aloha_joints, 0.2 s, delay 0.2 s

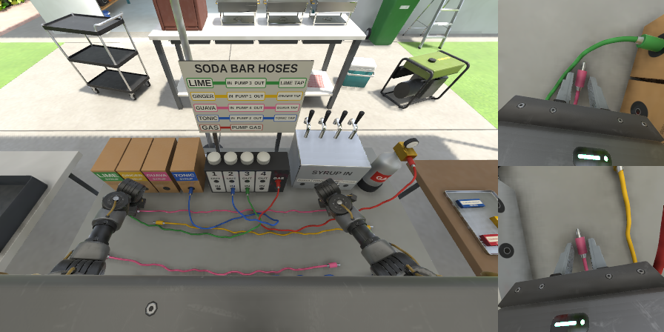R joints 10 22 -26 82 2 -91 108, 455 -383 22, 2 -43 -90, -100 -4 0, 28. L joints 8 27 -3 74 -17 -81 107, 447 529 23, -1 41 -91, 100 1 0, 28. Torso joints 938. Base. Head 0 54. Camera 124 0 823, 58 0 -81, 0 -100 0
[0.145, 0.463, -0.058, 1.288, -0.296, -1.418, 1.869, 0.25, 0.181, 0.376, -0.448, 1.425, 0.028, -1.588, 1.880, 0.26, 0.938, 0.000, 0.000, 0.000, 0.003, 0.948]

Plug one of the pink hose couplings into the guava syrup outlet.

[0.150, 0.464, -0.078, 1.262, -0.283, -1.392, 1.872, 0.25, 0.183, 0.371, -0.456, 1.403, 0.032, -1.567, 1.884, 0.26, 0.937, 0.000, 0.000, 0.000, 0.003, 0.947]
